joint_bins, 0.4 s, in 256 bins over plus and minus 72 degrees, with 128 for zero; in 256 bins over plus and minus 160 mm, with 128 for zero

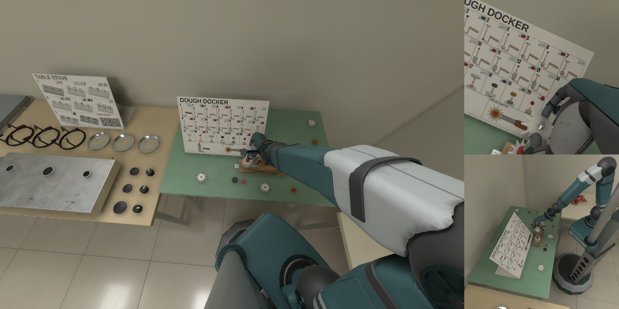R joints -62 10 135 -5 30, 253 426 183, -20 25 -95, 78 62 0, 18, tips 17 23 107, 17 68 108, 6 44 63. Torso joints 691. Base. Head 50 62. Camera -18 222 763, 30 36 -88, 76 -65 0

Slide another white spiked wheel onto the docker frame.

128 130 128 125 128 9 128 128 128 128 128 128 128 128 128 128 128 128 128 128 128
